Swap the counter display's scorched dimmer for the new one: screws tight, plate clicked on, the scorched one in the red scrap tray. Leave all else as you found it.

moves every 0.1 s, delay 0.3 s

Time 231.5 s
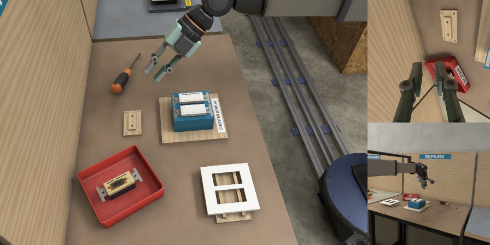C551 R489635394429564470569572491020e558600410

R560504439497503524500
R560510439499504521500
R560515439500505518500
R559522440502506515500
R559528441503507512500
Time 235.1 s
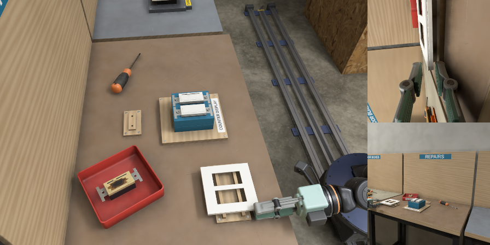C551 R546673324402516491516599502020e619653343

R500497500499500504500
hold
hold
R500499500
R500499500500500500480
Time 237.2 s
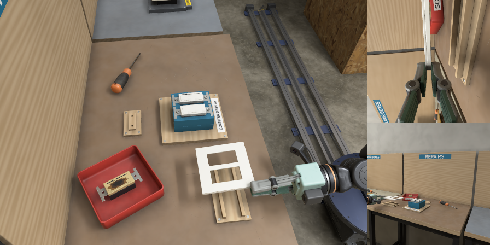C551 R541660336401509490509600501007e617646354

R479493561500501503500
R479496561500501503500
R479499560500501504500
R479503559
R480506555500500503500
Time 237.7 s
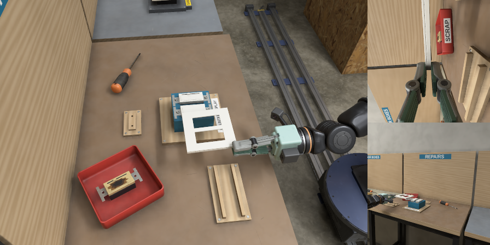C551 R533657360401504490504600501007e611644374

R484507544
R489506532500500502500
R494504519
hold
hold
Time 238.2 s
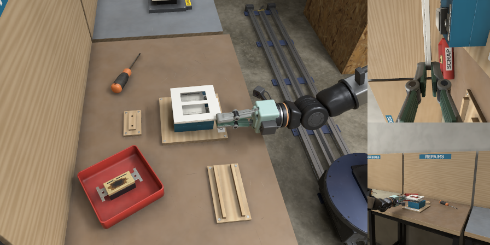C551 R526658379401501490501600500007e605648390

hold
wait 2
R500502500
R500504500500500501500
R501507500
R501508500501500501500
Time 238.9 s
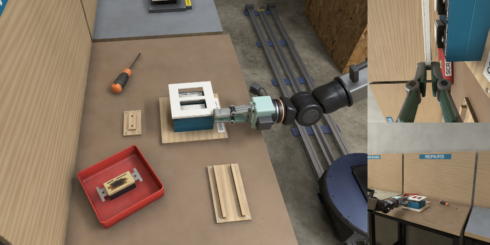C551 R526659382400500490500600500007e604648392

R500508500501500501500
R500507500
R500507500
R500506500
R500505500
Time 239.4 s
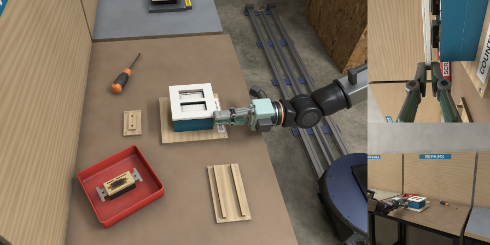C551 R526662382400499490499600501007e604651392

R500504500
hold
R500501500500500500514
hold
hold
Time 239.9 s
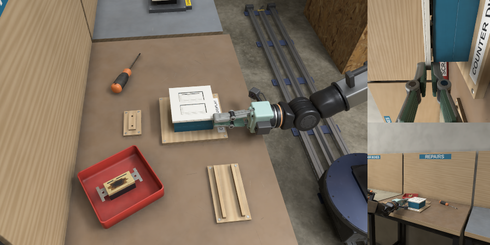C551 R526664382400499490499600501007e604653392

hold
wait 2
R503500501
R506500501
R512500502
R517498502
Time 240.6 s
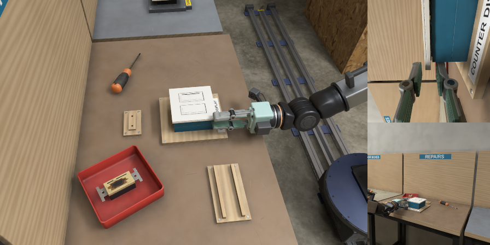C551 R526664382400499490499600501021e604653392

R520488502
R518477502500500499540
R510469503500498494540
R501467505500497487540
R490471508501496479540
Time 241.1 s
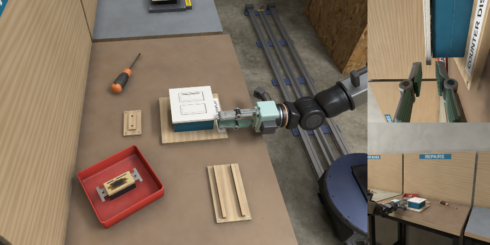C551 R530663382400499490499600501021e608652393

R482476510502495473540
R477483512503495468533
R476489513503496465500
R476494514504497463500
R476498514505498461500
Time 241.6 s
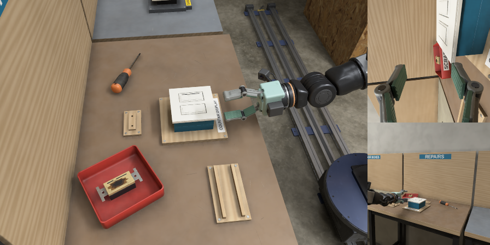C551 R530652385402517487517599502074e609634396

R476501514506499459500
R476504514507500456500
R477508514508501454500
R478511515508502452500
R479514514509503452500
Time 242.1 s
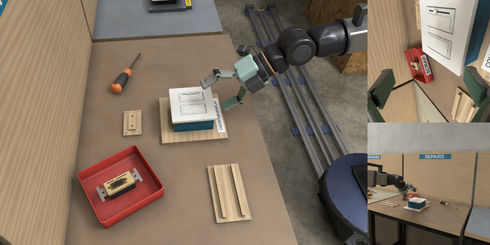C551 R520649389423561485561579508096e589611401

R481516513509504453500
R485515510508504460500
R489513507506503469500
R494509504504502481500
hold
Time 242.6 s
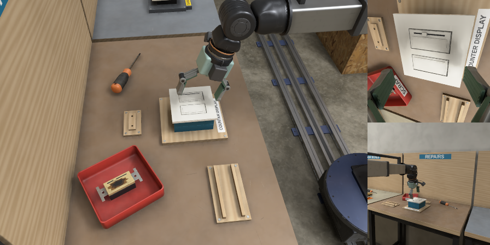C551 R511654396478597496597522511096e545598400

hold
hold
hold
hold
R500502500
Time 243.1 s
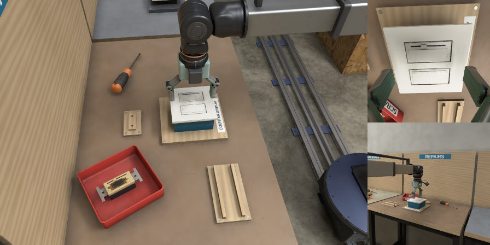C551 R509657397500600500600500509096e534600399

R500504500
R500507500
R500508500
R500508500
R500508500
R500508500
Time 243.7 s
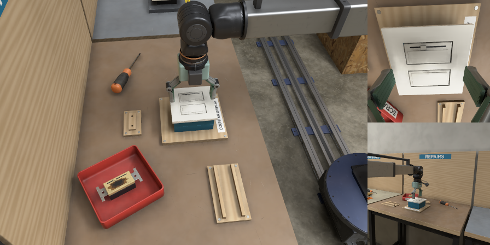C551 R509659397500600500600500509096e534601399

R500508500
R500508500
R500508500
R500508500
R500507500
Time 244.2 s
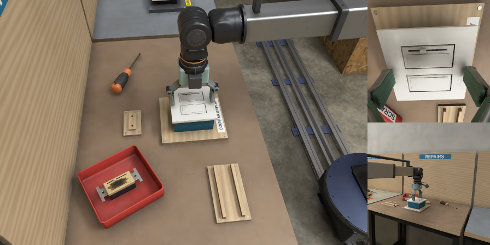C551 R509662397500600500600500509096e534604399

R500506500
R500508500
R500509500
R500510500
R500512500
R500513500
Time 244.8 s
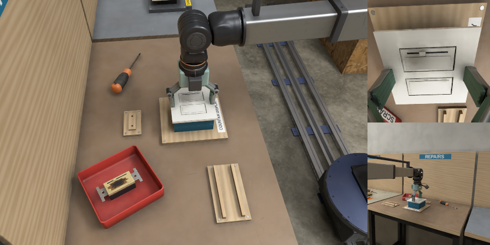C551 R509663397500600500600500509096e533605399

R500514499
R500515499
R500516499
R500517499
R500518499
R498502500
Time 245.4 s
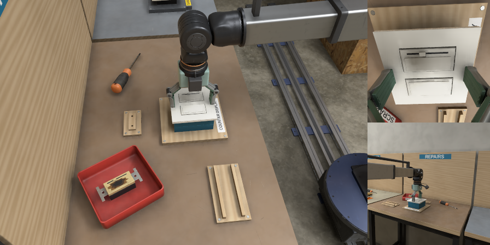C551 R509663397500600500600500509096e533606399

R499502499
hold
hold
hold
hold
R500502499
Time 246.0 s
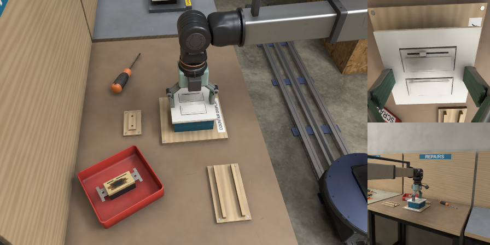C551 R509663397500600500600500509096e533605399

R500500499
R501496499
R500490499
R501481500
R504471501
R508463501
R514454501
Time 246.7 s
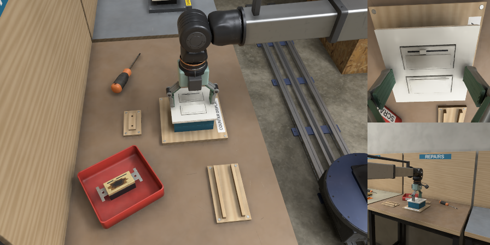C551 R509662397500600500600500510096e534604399

R519448502
R521446502
R521448502
R517457502
R512469501
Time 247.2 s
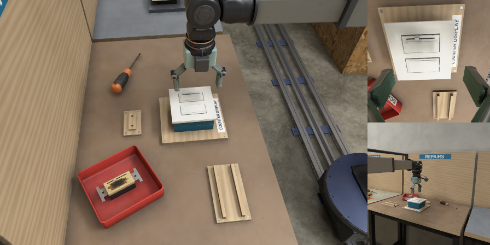C551 R514644397500600500600500509096e539588399

R507483501
hold
hold
R501499500
hold
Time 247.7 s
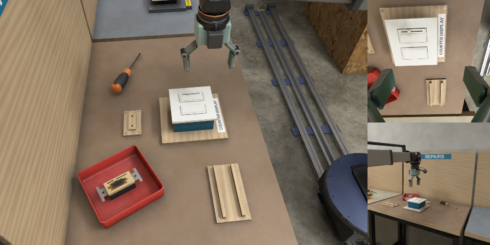C551 R519632398500600500600500509096e543577400

hold
hold
hold
hold
hold
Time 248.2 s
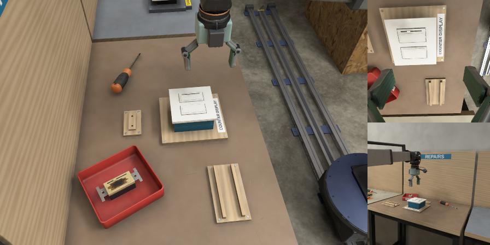C551 R519631398500600500600500509096e544577400

hold
hold
hold
hold
hold
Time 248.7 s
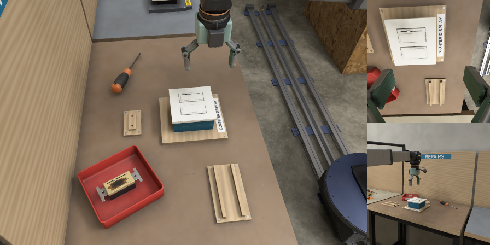C551 R519631398500600500600500509096e544577400

done
